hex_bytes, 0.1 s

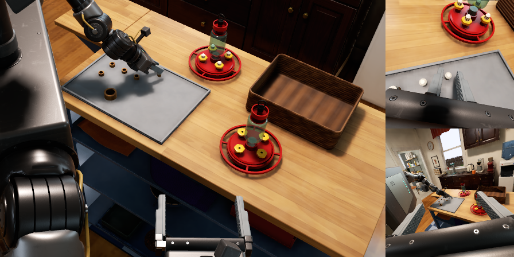R 57 608 388, -3 7 100, 100 1 3, 110. L -46 1054 1229, 61 71 36, 52 0 -85, 26. Camera 1985, 5 74 67, 100 -7 0

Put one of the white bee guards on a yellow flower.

8008008008008008000007E87FC8238048037F2C36
